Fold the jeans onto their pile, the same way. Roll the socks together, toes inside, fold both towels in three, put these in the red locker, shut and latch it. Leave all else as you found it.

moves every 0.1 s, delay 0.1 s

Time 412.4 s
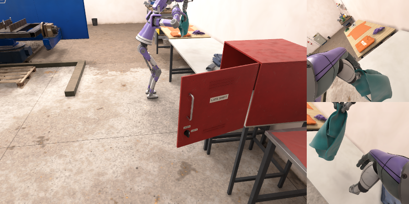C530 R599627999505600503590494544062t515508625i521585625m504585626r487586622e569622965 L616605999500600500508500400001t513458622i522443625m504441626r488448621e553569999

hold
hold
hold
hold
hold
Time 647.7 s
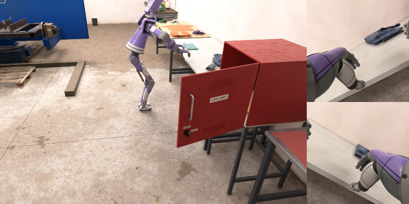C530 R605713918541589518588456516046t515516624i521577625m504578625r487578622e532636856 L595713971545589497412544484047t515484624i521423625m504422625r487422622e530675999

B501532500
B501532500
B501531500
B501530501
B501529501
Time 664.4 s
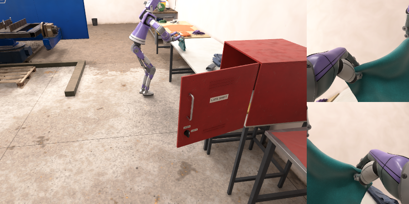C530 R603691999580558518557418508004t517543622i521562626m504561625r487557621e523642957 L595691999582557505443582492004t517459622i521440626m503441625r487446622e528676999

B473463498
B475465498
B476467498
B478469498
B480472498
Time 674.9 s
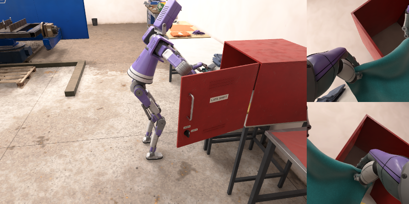C530 R640691690579558520557418509004t517543622i521562626m504561625r487557621e561642622 L630691739582557506443582491004t517459622i521440626m503441625r487446622e562676808

B500472500
B499472500
B499474501
B500475501
B500475500
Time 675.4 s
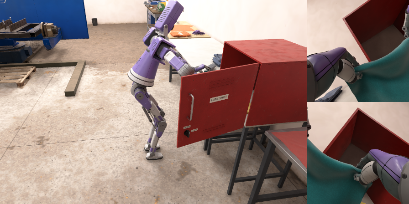C530 R642691676579558520557418509004t517543622i521562626m504561625r487557621e564642608 L633691725582557506443582491004t517459622i521440626m503441625r487446622e564676794

B500477500
B500477500
B500478500
B500480500
B500480501
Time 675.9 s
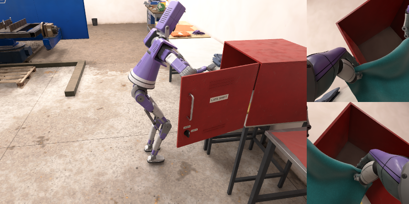C530 R644691664579558520557418509004t517543622i521562626m504561625r487557621e566642596 L635691713582557506443582491004t517459622i521440626m503441625r487446622e567676782

B500481501
B500482500
B500483500
B500484500
B500485500
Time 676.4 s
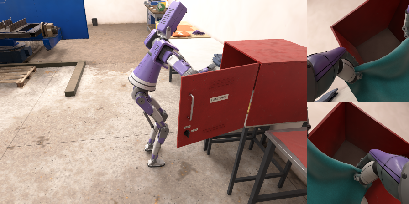C530 R646691655579558520557418509004t517543622i521562626m504561625r487557621e568642587 L637691704582557506443582491004t517459622i521440626m503441625r487446622e568676772

B500487500
B499488501
B499488501
B500489500
B500490500
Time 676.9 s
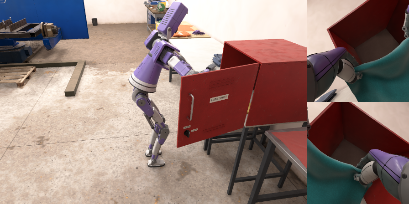C530 R647691648579558520557418510004t517543622i521562626m504561625r487557621e569642580 L638691698582557507443582491004t517459622i521440626m503441625r487446622e569676766

B500491500
B500492500
B500494500
B500495500
B500496500
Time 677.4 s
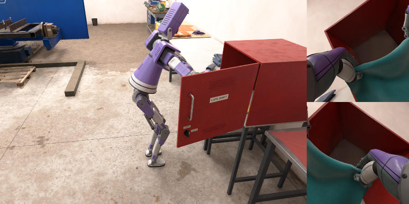C530 R648691645579558520557418510004t517543622i521562626m504561625r487557621e570642576 L639691694582557507443582491004t517459622i521440626m503441625r487446622e570676762

B500497500
B500498500
hold
hold
R507500498 L508500498
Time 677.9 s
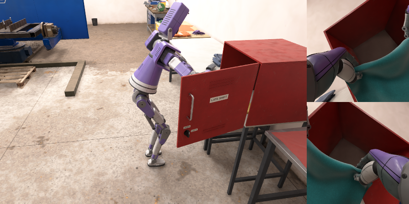C530 R648691644579558520557418510004t517543622i521562626m504561625r487557621e570642575 L639691693582557507443582491004t517459622i521440626m503441625r487446622e570676761

R515500495 L517500496
R523500493500500499500 L526500494500500499500
R527500493 L530499494e510493489
R529499495 L532499495500501499500e511491489
R529499497501501499500 L531500498e510492490
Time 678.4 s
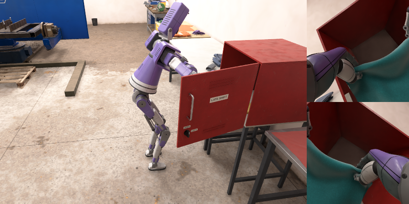C530 R660691641580557520556418510004t517543622i521563626m504561625r487557621e573642578 L652691690582556507444583491004t517459622i521440626m503441625r487446622e574673756

R529500500 L530500501e508493491
R530500503500500499500 L530500503500500499500e507493491
R530500505500499498500 L530500504e507493491
R529501506 L529502506500499499500e507494490
R529502506500500499500 L528501507500499498500e507494489
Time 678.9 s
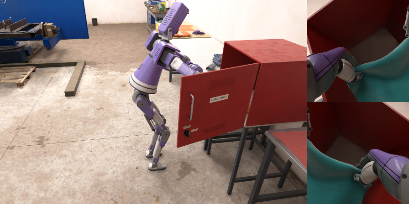C530 R676691642581555521554417509004t517543622i521563626m504561625r487557621e582645584 L669691692583555507445583491004t517459622i521440626m503441625r487446622e578669751

R530502508500499499500 L528501508
R530502510500499499500 L528503509500499499500
R529502511500499498500 L527503511
R524502510e516505520 L522502510500499499500
R518502509 L515501508
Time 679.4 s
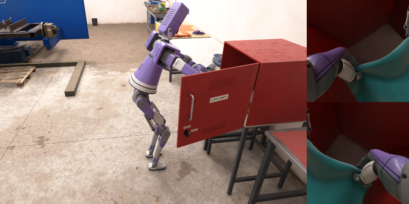C530 R692693647582553523552415510003t517543622i521563626m504561625r487557621e591649595 L683693697584553509447584490004t517459622i521440626m503441625r487446622e581667744

R509500505 L507500504
L502500502
hold
hold
hold
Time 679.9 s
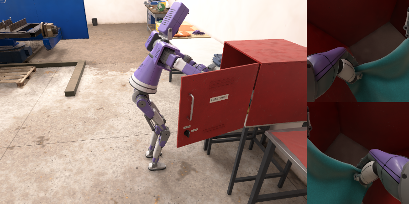C530 R694693649582553522552415510003t517543622i521563626m504561625r487557621e592649597 L685693698584553509448585490004t517459622i521440626m503441625r487446622e581666744

hold
hold
hold
hold
hold
